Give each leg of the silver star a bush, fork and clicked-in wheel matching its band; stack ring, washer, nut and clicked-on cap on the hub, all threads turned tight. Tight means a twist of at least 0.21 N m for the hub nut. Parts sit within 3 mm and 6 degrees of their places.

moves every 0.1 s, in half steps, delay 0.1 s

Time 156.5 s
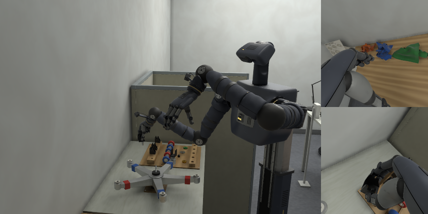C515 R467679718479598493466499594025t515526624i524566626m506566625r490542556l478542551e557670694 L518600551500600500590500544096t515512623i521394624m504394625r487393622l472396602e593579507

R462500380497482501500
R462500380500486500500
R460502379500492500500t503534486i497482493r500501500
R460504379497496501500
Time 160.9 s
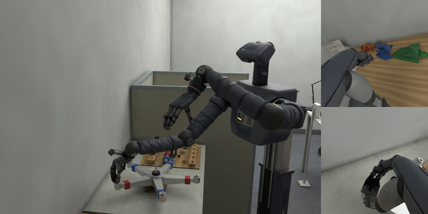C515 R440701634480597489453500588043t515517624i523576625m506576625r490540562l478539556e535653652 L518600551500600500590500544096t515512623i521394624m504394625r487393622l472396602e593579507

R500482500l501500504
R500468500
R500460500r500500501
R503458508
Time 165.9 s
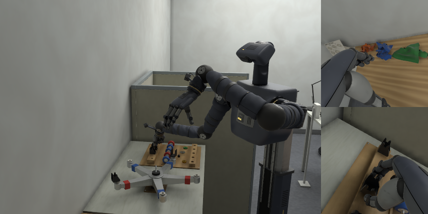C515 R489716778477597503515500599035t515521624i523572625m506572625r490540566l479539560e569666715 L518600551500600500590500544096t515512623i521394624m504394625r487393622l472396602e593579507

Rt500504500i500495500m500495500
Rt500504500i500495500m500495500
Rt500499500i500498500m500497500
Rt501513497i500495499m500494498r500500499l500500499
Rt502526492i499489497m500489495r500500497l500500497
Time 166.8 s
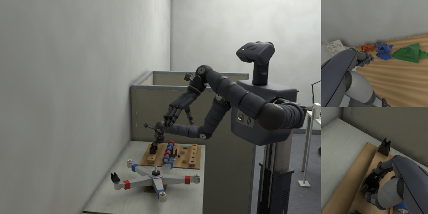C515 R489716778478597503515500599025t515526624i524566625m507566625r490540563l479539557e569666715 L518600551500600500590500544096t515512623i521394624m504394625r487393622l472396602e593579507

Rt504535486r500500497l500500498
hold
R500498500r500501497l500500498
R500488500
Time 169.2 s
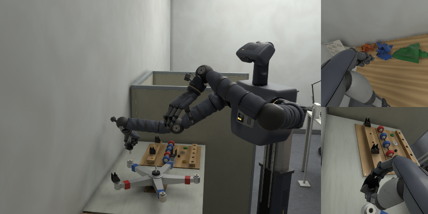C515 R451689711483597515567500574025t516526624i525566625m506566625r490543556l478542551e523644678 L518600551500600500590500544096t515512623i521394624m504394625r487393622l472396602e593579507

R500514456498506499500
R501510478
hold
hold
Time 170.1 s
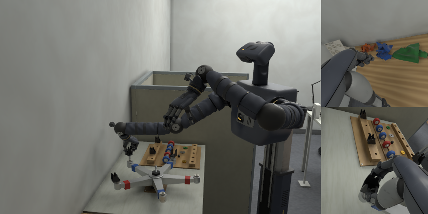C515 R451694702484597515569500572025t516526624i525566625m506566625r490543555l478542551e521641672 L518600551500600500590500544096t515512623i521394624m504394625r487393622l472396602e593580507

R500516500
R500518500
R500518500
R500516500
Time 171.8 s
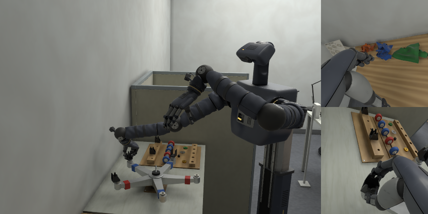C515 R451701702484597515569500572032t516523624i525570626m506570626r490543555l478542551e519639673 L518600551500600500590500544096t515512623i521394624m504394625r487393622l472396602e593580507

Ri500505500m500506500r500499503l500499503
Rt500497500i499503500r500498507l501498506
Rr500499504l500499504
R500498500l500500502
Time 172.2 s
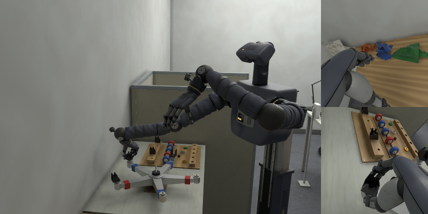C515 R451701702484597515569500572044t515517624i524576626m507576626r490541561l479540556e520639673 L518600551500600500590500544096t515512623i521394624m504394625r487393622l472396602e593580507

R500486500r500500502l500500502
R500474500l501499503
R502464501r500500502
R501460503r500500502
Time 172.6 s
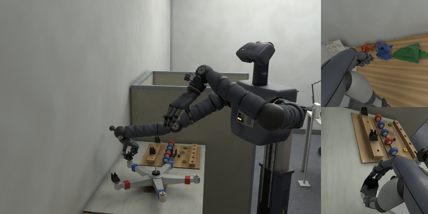C515 R451698702484597515569500572044t515517624i524576626m507576626r490541564l479539558e520640673 L518600551500600500590500544096t515512623i521394624m504394625r487393622l472396602e593580507

R501460512
R500464529500498500500
R504474561500492500500r500500501
R505484592500486500500
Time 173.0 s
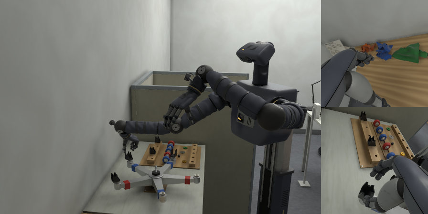C515 R451690705484597515569500573044t515517624i524576626m507576626r490540565l479539560e521642674 L518600551500600500590500544096t515512623i521394624m504394625r487393622l472396602e593580507

R509490618500478500500
R510492629500472500500
R517494633500470500500
R522494632500468500500
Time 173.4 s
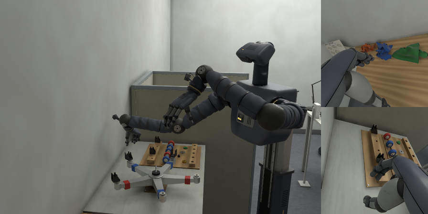C515 R452688728482598512557500582044t515517624i524576626m507576626r490540566l479539560e526647687 L518600551500600500590500544096t515512623i521394624m504394625r487393622l472396602e593580507

R527496630502466501500e550520588
R534498629502466501500
R544502627502468501500
R552504624499472502500
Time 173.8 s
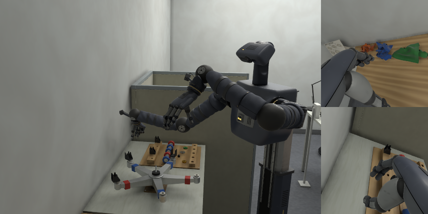C515 R459687759479598507533500594044t515517624i524576626m507576626r490540566l479539560e539652709 L518600551500600500590500544096t515512623i521394624m504394625r487393622l472396602e593579507

R559506618499476502500
R565508614502480501500
R573512611503488499500
R577518607
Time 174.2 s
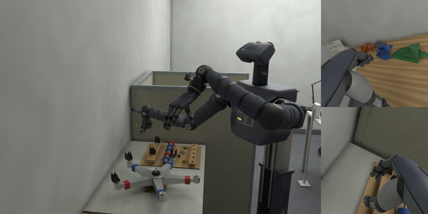C515 R469688781478597503518500598044t515517624i524576626m507576626r490540566l479539560e548653719 L518600551500600500590500544096t515512623i521394624m504394625r487393622l472396602e593580507

R580526601500500500500
R579532597
R571542582
R558548565
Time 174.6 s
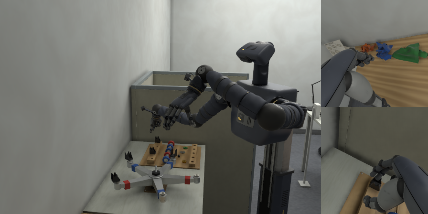C515 R488695806478597503515501599044t515517624i524576626m507576626r490540566l479539560e559650730 L518600551500600500590500544096t515512623i521394624m504394625r487393622l472396602e593580507

R537550539
R519544517
R506526505
hold
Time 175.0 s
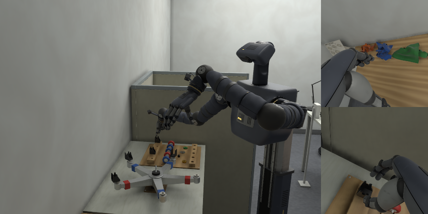C515 R495704813478597503515500599044t515517624i524576626m507576626r490540566l479539560e560650731 L518600551500600500590500544096t515512623i521394624m504394625r487393622l472396602e593579507

hold
hold
R499516502
R499534502
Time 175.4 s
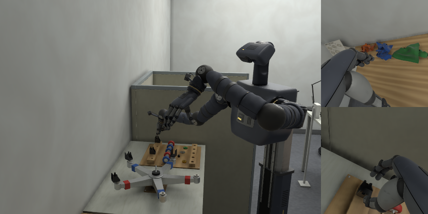C515 R495705813478597503516500599044t515517624i524576626m507576626r490540566l479539560e560650731 L518600551500600500590500544096t515512623i521394624m504394625r487393622l472396602e593579507

R499540502
R500538500
R500532500
R501524498
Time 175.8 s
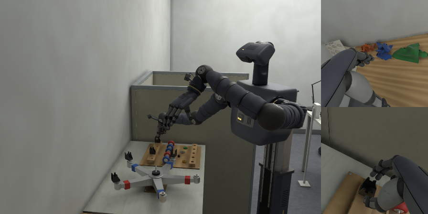C515 R494712814478597503516500599044t515517624i524576626m507576626r490540566l479539560e557648731 L518600551500600500590500544096t515512623i521394624m504394625r487393622l472396602e593579507

R500512500
R500506500
hold
hold
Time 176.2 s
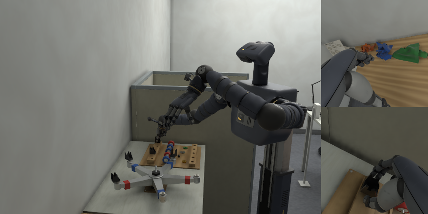C515 R494716814478597503516500599044t515517624i524576626m507576626r490540566l479539560e555647731 L518600551500600500590500544096t515512623i521394624m504394625r487393622l472396602e593579507

Rt500504500i500495500m500495500
Rt500505500m500494500
Rt500505500i500494500m500494500
Rt499504500i500494500m500494500
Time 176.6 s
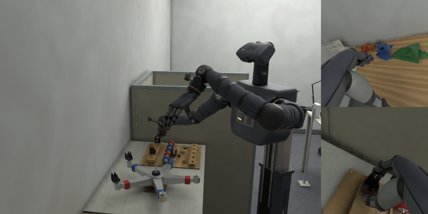C515 R494716814478597503516500599035t516521624i524571626m506571626r490540566l479539560e555647731 L518600551500600500590500544096t515512623i521394624m504394625r487393622l472396602e593579507

Rt499504500i500494500m500494500
Rt500504500i500494500m500494500
Rt501505499i500497499m500496498
Rt502519495i499491497m499491496r500500498l500501498
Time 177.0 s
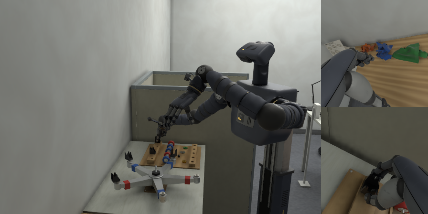C515 R494716814478597503516500599028t515523625i524566626m507566626r490540566l479539560e555647731 L518600551500600500590500544096t515512623i521394624m504394625r487393622l472396602e593579507

Rt503531489i498486495m499486493r500500497l501500497
R500500500t504535486i497483494m499484493l501500497
Ri497482494m499483493r500500497l501500497
Rr500500497
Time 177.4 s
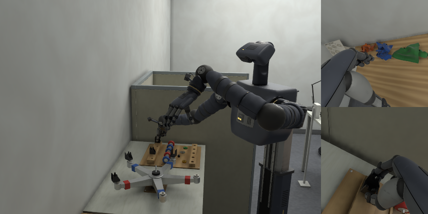C515 R494716814478597503516500599025t515526624i523566625m506566625r490540563l479539557e555647731 L518600551500600500590500544096t515512623i521394624m504394625r487393622l472396602e593579507

Rt503534487l500500498
Rr500500497l500500498
hold
R500498500r499501497l500501498
R500488500
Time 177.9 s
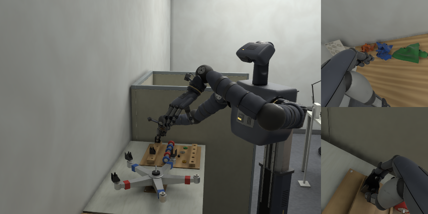C515 R494716814478597503516500599025t515526624i523566625m506566625r491540559l479539554e555647731 L518600551500600500590500544096t515512623i521394624m504394625r487393622l472396602e593579507

R500476500
R503464499r500501498l500501499
R503456497
R510448487500496500500
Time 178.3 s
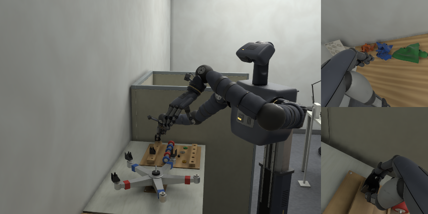C515 R495710814478597504516500599025t515526624i523566625m506566625r490541557l478541552e559649731 L518600551500600500590500544096t515512623i521394624m504394625r487393622l472396602e593579507

R519444471500490500500r500502499l500501499
R535448450500478500500e586550488
R548454432500466500500e606550484
R559462417500454500500
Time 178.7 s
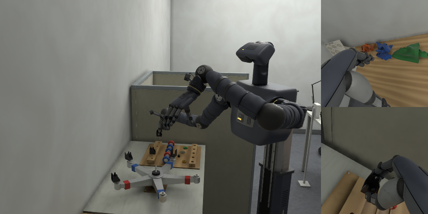C515 R500700806478597501505500600025t515526624i523566625m506566625r490543556l478542551e575659728 L518600551500600500590500544096t515512623i521394624m504394625r487393622l472396602e593580507

R563468408497446501500
R563474403498440499500
R561478402500436500500t502533487
R559484402499434502500e618490485
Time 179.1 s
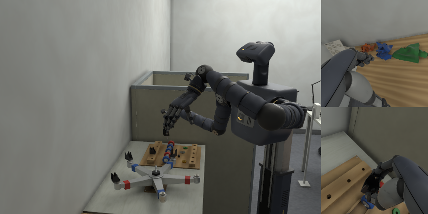C515 R511693789479598494471500596025t515526624i523566625m506566625r490543556l478542551e594664724 L518600551500600500590500544096t515512623i521394624m504394625r487393622l472396602e593579507

R557486403497432501500e612478489
R554486404498432499500
R550488404497432501500
R546492402497430501500
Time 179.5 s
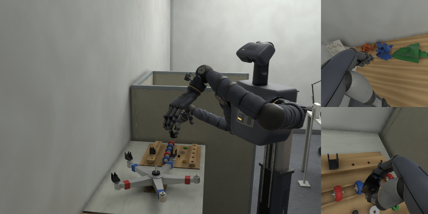C515 R525690765486598484426500567025t514526624i523566625m506566625r490543556l478542551e622658720 L518600551500600500590500544096t515512623i521394624m504394625r487393622l472396602e593579507

R544494401497430501500
R540494400497430501500
R536496400497430501500
R532496398498430499500
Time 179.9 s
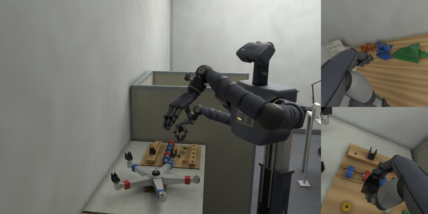C515 R534688747494598479404500529025t514526624i523566625m506566625r490543556l478542551e632653720 L518600551500600500590500544096t515512623i521394624m504394625r487393622l472396602e593579507

R530496398498430499500
R528498394497430501500
R526500393497430501500e500492509
R522500392498432499500e485514500
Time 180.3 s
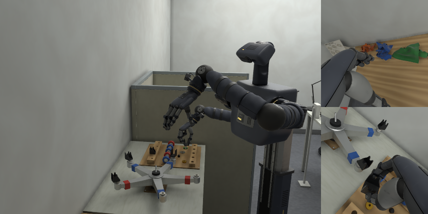C515 R542687722506598479404500472025t514526624i523566625m506566625r490543556l478542551e637647722 L518600551500600500590500544096t515512623i521394624m504394625r487393622l472396602e593580507

R519500388498432499500e474524499
R516500385497432501500e469518510
R515502384497434501500
R514502381498436499500
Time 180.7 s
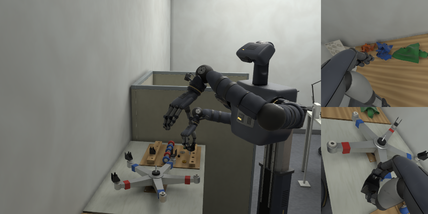C515 R547687699516598484429500430025t514526624i523566625m506566625r490543556l478542551e632650723 L518600551500600500590500544096t515512623i521394624m504394625r487393622l472396602e593580507

R513502379498438499500
R509504377500442500500
R506506373500444500500
R507508382498456499500
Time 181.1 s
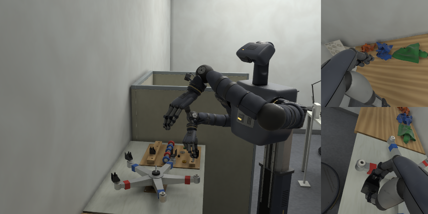C515 R550688677521597492461501408025t514526624i523566625m506566625r490543556l478542551e620653728 L518600551500600500590500544096t515512623i521394624m504394625r487393622l472396602e593580507

R504508397497470501500
R504510418497484501500
R502510442
R501508468
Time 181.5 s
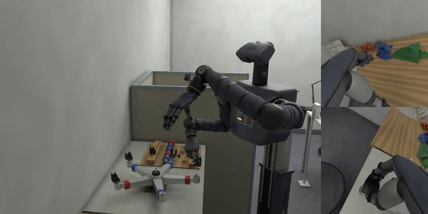C515 R552690654522597497486500401025t514526624i523566625m506566625r490543556l478542551e602661726 L518600551500600500590500544096t515512623i521394624m504394625r487393622l472396602e593580507

R499504487
hold
R500500500
hold
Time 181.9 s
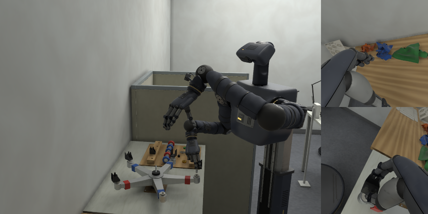C515 R552691651522597496485500401025t514526624i523566625m506566625r490543556l478542551e602662725 L518600551500600500590500544096t515512623i521394624m504394625r487393622l472396602e593580507

R502506501
R501516503500502500500
R501520503
R501518503
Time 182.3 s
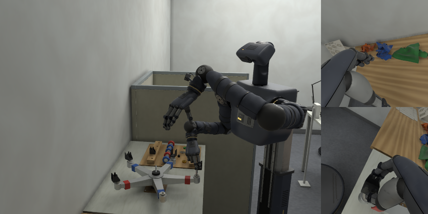C515 R552693651522597496484500401025t514526624i523566625m506566625r490543556l478542551e603662725 L518600551500600500590500544096t515512623i521394624m504394625r487393622l472396602e593580507

R500516500
R500516500
R500518500
R500518500
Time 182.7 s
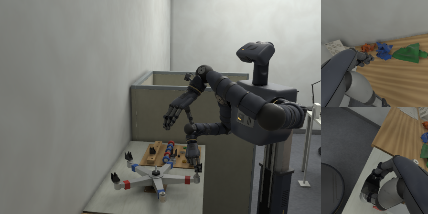C515 R552697652522597496484500401025t514526624i523566625m506566625r490543556l478542551e605662725 L518600551500600500590500544096t515512623i521394624m504394625r487393622l472396602e593580507

R500516500
R500514500
R500512500
R500510500
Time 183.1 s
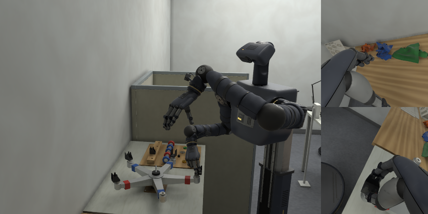C515 R552700652522597496484500401025t514526624i523566625m506566625r490543556l478542551e605662724 L518600551500600500590500544096t515512623i521394624m504394625r487393622l472396602e593580507

R500506500
hold
hold
Rt501523493i499488496m500488496
Rt500505499i500497499m500497499
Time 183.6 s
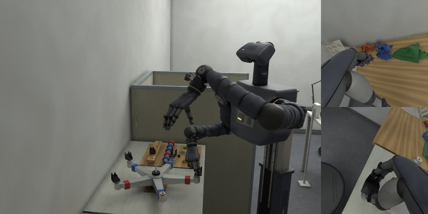C515 R552701652522597496484500401025t514526624i523566625m506566625r490543556l478542551e605662724 L518600551500600500590500544096t515512623i521394624m504394625r487393622l472396602e593580507

Rt500499500i500501500m500501500
Rt500498500i500503500m500502500
Rt500497500i500503500m500503500
Rt500495500i500505500m500505500r500499501l500500501
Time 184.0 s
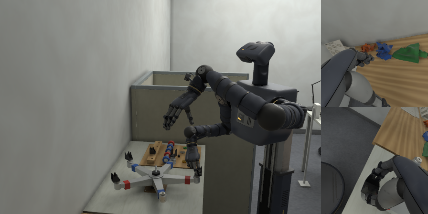C515 R552701652522597496484500401030t514523624i523568625m506568626r490543556l478542551e605662724 L518600551500600500590500544096t515512623i521394624m504394625r487393622l472396602e593580507

Rt501493500i500507500m500508500r500498504l500498504
Rt501496500l500499503
Rm500503500r500498506l501498505
Rr500500504l501500503
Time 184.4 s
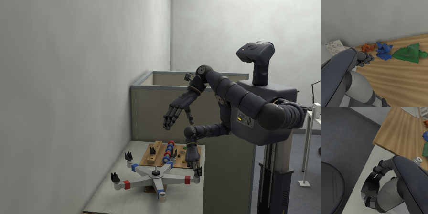C515 R552701652522597496484500401043t515517624i523575625m506576626r490541559l478540554e605662724 L518600551500600500590500544096t515512623i521394624m504394625r487393622l472396602e593580507

R500496500r500500504l500500503
R500486500r500500502l500500502
R500474500r500500502
R500464500r500500502l501500501
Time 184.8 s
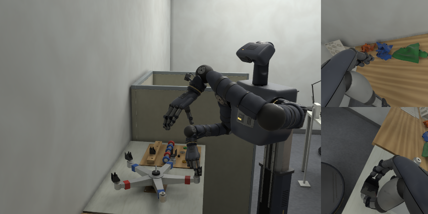C515 R552698652522597496484500401044t515517624i523576625m506576626r490541564l478540558e605662725 L518600551500600500590500544096t515512623i521394624m504394625r487393622l472396602e593580507

R501458503l501500501
R499458513r500499501
R494462532l500499501e497486516
R489470563501500503500e516472527
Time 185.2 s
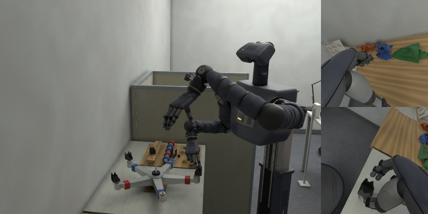C515 R552690655522597496484500401044t515517624i523576625m506576626r490540566l479539559e603660728 L518600551500600500590500544096t515512623i521394624m504394625r487393622l472396602e593580507

R483476591502500510500e532460536
R478480613502500514500e543452537
R473480624503500517500e545456527
R470482627503500517500e538464519
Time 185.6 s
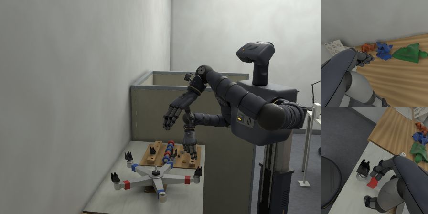C515 R547685677513599497484499401044t515517624i523576625m506576626r490540566l479539559e611651735 L518600551500600500590500544096t515512623i521394624m504394625r487393622l472396602e593580507

R466486625505500518500e527472514
R460488624504498520500
R452490621505498522500
R445494618505500522500
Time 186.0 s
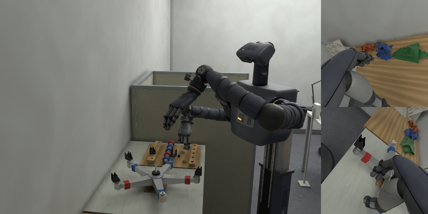C515 R539682700500600499485499401044t515517624i523576625m506576626r490540566l479539559e615646737 L518600551500600500590500544096t515512623i521394624m504394625r487393622l472396602e593580507

R438496615505500522500
R429500611505500522500
R422502605505500522500
R418508601505500522500
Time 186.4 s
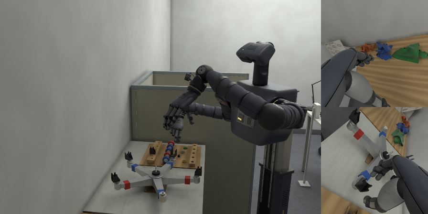C515 R525681724484599502485499401044t515517624i523576625m506576626r490540566l479539559e610645739 L518600551500600500590500544096t515512623i521394624m504394625r487393622l472396602e593580507

R414514595505500522500
R409520591504500520500
R407530586504500520500
R407544581505502518500
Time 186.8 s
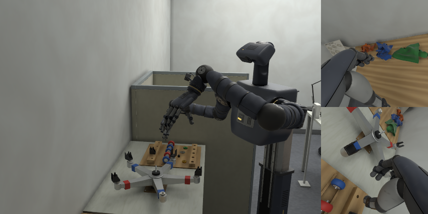C515 R503685747468595504485499401044t515517624i523576625m506576626r490540566l479539559e591644743 L518600551500600500590500544096t515512623i521394624m504394625r487393622l472396602e593580507

R415558572506502516500
R432568555505500513500
R453572536502500510500
R474564519
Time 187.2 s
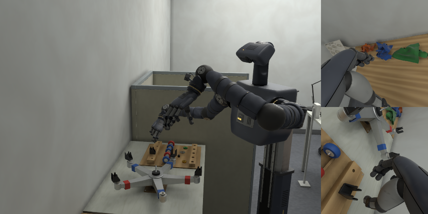C515 R489696758459591505485499401044t515517624i523576625m506576626r490540566l479539559e577644742 L518600551500600500590500544096t515512623i521394624m504394625r487393622l472396602e593580507

R490548507
R497524501
R500508500503500499500
hold
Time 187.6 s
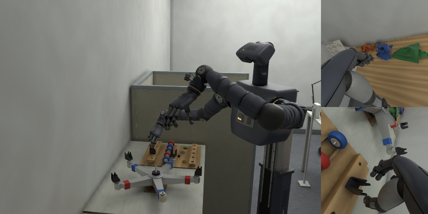C515 R486705760458591506484499401044t515517624i523576625m506576626r490540566l479539559e570645740 L518600551500600500590500544096t515512623i521394624m504394625r487393622l472396602e593580507

hold
R503516499500502500500
R503534499500506500500
R503542499
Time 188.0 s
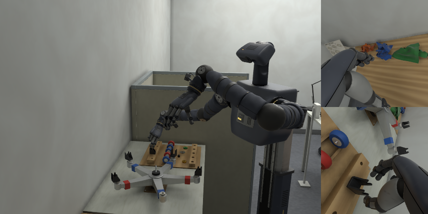C515 R487707760459591507484500401044t515517624i523576625m506576626r490540566l479539559e570645739 L518600551500600500590500544096t515512623i521394624m504394625r487393622l472396602e593580507

R501538498
R500532500
R500524500
R500516500
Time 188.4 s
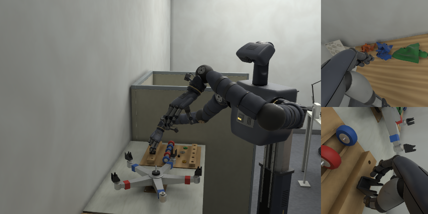C515 R487715760459591508482500402044t515517624i523576625m506576626r490540566l479539559e567647736 L518600551500600500590500544096t515512623i521394624m504394625r487393622l472396602e593580507

hold
R502502501
hold
Rt500505500i501495500m500494499
hold
